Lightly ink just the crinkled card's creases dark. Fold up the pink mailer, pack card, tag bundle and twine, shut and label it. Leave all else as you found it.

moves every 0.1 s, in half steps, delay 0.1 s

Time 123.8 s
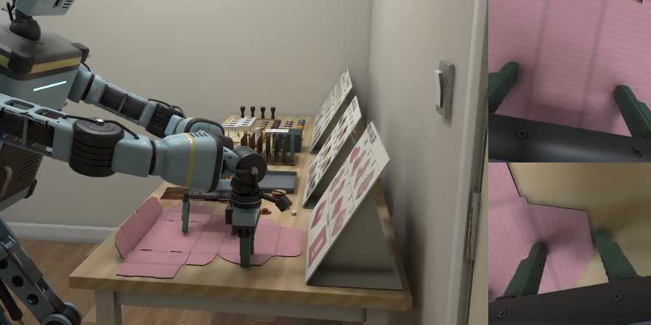C514 R504629559501600508485508401056e431561535 L482630598493588452401500513110e445577689

hold
R503504503503498500500
R504504508
R504504511
R504504514
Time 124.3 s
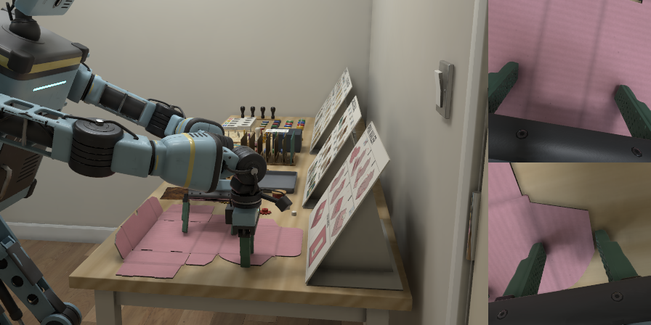C514 R505629560501600509486509401057e431561535 L482630598493588452401500513110e445577689

R504502508
R504498508
R504494508
R504490508
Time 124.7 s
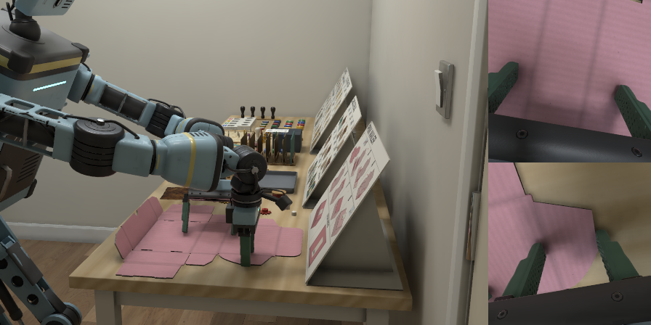C514 R505629560501600508486509401058e431561535 L482630598493588452401500513110e445577689

R504486511
R504484511
R504484514
R504486514
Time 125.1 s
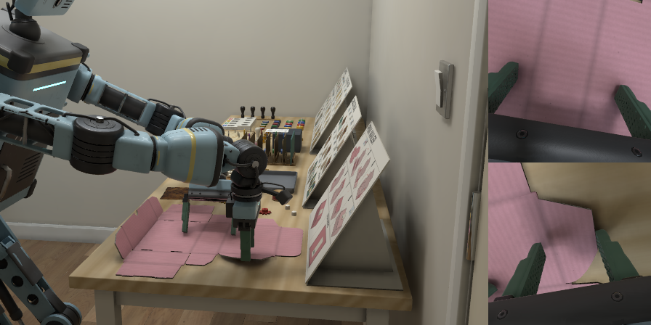C514 R505626561501600508486508401058e431560535 L482630598493588452401500513110e445577689

R503494503
R501504493
R502516488
R502524488
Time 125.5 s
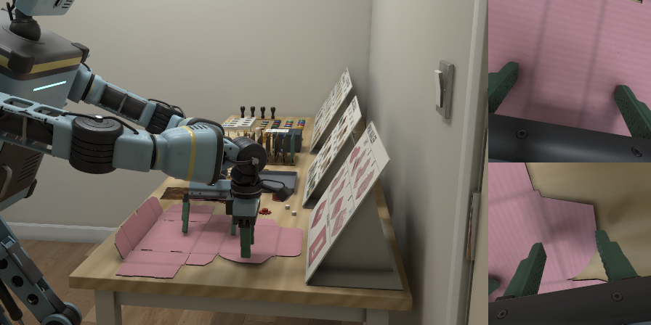C514 R505625560501600509486509401056e431559533 L482630598493588452401500513110e445577689

R501526496
R502522501
R503512505506500499500
R505502509511500499500
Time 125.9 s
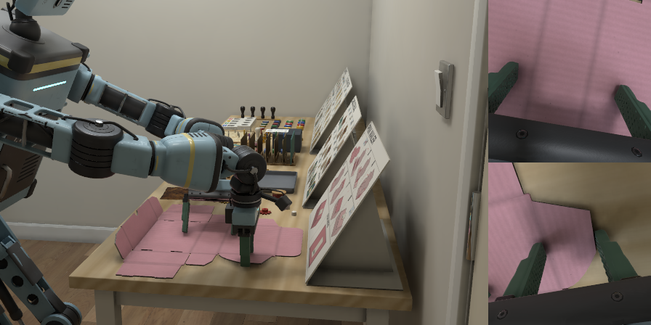C514 R504629560501600510486510401056e431562534 L482630598493588452401500513110e445577689

hold
hold
hold
R504494508514498498500
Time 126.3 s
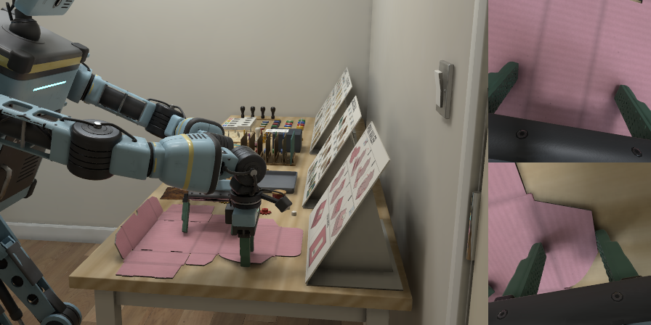C514 R504629560502599514486514402057e430562533 L482630598493588452401500513110e445577689

R502484510529498495500
R505472517541500494500
R506464525545500495500
R507462542539498496500
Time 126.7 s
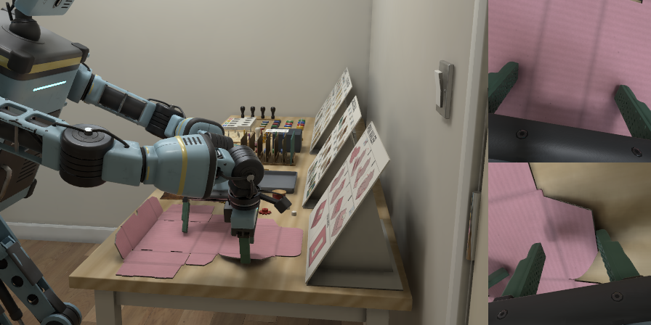C514 R505624561505594534486534407059e428564527 L482630598493588452401500513110e445577689

R509470559528498497500e499500502 L493534499
R512484568517498498500
R510500564510500498500
R507516555507500498500
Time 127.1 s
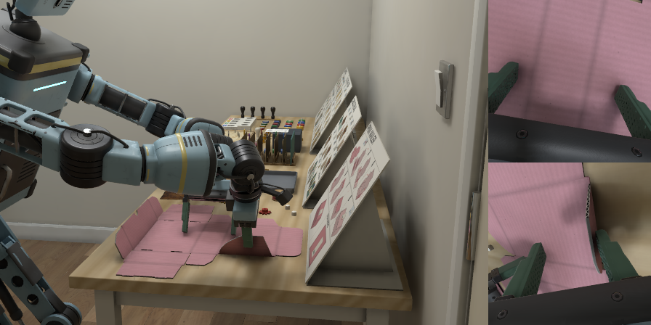C514 R506618572507587549488550414057e428564527 L482630598493588452401500513110e445577689

R506530543506500499500
R506534531504500501500
R503530518504500501500
R502518510
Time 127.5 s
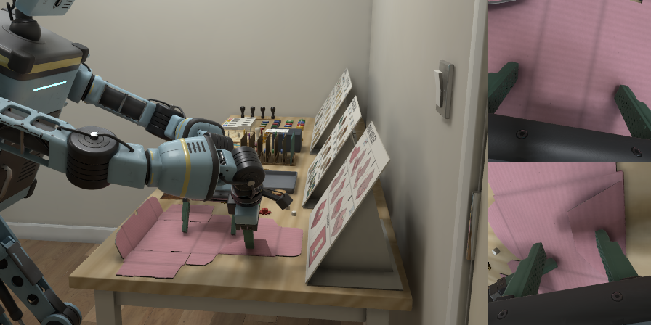C514 R507623579507585552488552415057e429566533 L482630598494588452401500513110e445577689

hold
hold
R501514506
R501520506
R501522506
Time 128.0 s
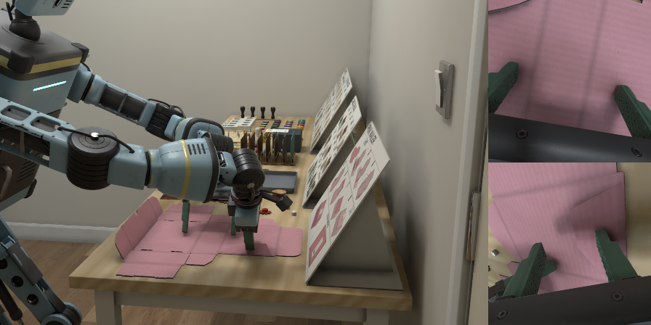C514 R507623579508585552488552416056e429567534 L482630598494588452401500513110e445577689

hold
hold
L494536501
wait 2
L499502504504494501460
R501522506 L510470510507484503460
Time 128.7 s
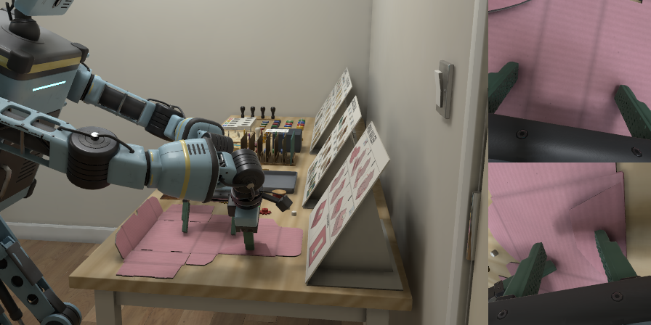C514 R507624579508585551488552415055e429567534 L482630598494588452401500513110e446577689

L531458519511462509460
R499520504 L547468528514442514464
R499520504 L553484533516434518500
L556484532516432518500
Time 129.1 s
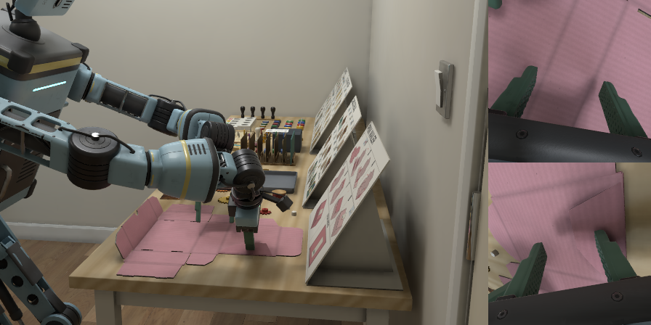C514 R507624579508585552488552415055e429567534 L487623602499591458401493486070e447573690

L555486534516432518500e514470483
L555486534519432518500
L552486534518432519500
L552486534516432518500
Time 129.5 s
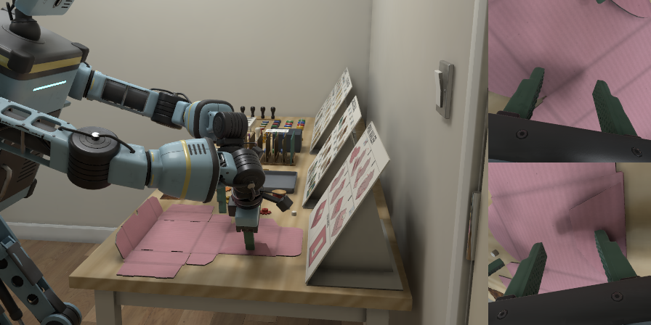C514 R508624580508585552488552416055e429567535 L498619610505596472423485438056e450567686

L552486534517432517500
L548490533517434517500
L542502531514444514500
L533520529511456512500
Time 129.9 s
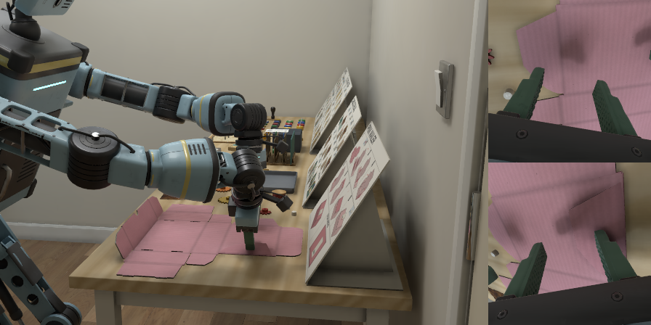C514 R508624579508585552488552416055e429567535 L509616617502599486466487407056e452562677

L521548525507476508500
L512566520
L506548512
L505518504
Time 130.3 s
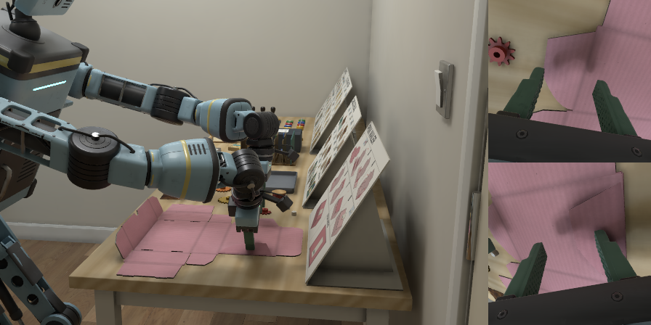C514 R508624579508585552488552416055e429567535 L513626623498600491487491401056e451564671

hold
hold
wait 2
L504504501
hold
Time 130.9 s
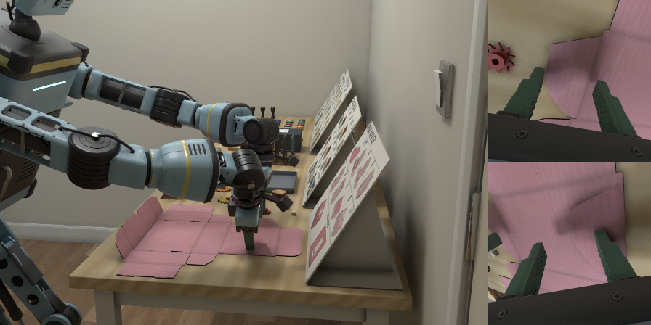C514 R508624579508585552488552416055e429567535 L513627623499600491486491401056e451564670

L504504501
hold
hold
hold
L500504500500498500500
